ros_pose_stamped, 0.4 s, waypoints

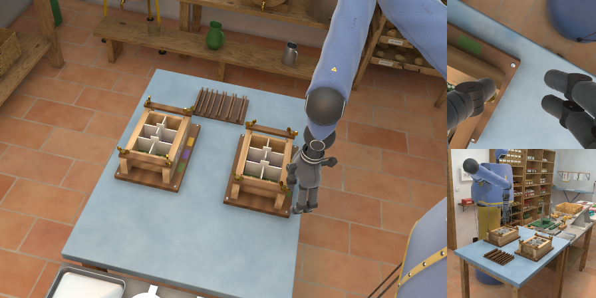R 468 -167 107, 1 0 -100, -64 77 0, 51, tips 0 -39 177, 15 34 178, -15 34 178. Base. Camera 413 602 1108, 24 -62 -75, -89 -45 9
pose: {position: {x: 0.4676, y: -0.1670, z: 0.1074}, orientation: {x: -0.337, y: 0.941, z: -0.001, w: 0.003}}
gripper: {position: 0.0506}
thumb: {thumb_x: 0.0000, thumb_y: -0.0394, thumb_z: 0.1773}
index: {index_x: 0.0152, index_y: 0.0335, index_z: 0.1779}
middle: {middle_x: -0.0152, middle_y: 0.0339, middle_z: 0.1785}
base: {forward: 0.0000, left: 0.0000, turn_left: 0.000}

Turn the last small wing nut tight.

pose: {position: {x: 0.5050, y: -0.1424, z: 0.1083}, orientation: {x: 0.042, y: 0.999, z: 0.002, w: 0.003}}
gripper: {position: 0.0353}
thumb: {thumb_x: 0.0000, thumb_y: -0.0330, thumb_z: 0.1762}
index: {index_x: 0.0152, index_y: 0.0330, index_z: 0.1778}
base: {forward: -0.0001, left: -0.0001, turn_left: -0.001}
